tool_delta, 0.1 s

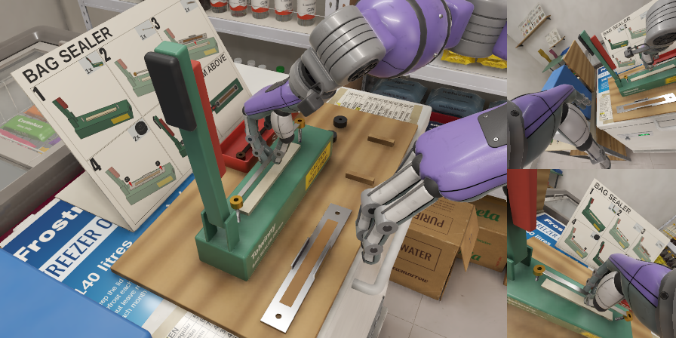R 1 435 535, 0 100 0, -82 0 57, 3, tips 15 36 124, 24 54 125, 7 56 125, -10 38 59. L 139 283 238, 0 100 0, 99 0 -13, 96, tips 15 12 123, 21 -106 124, 4 -106 125, -13 -107 122. Camera 556, -4 66 75, 100 6 0

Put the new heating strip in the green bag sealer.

R500500503500500500497t502513496i499494498m499495497r500500500 L500500500
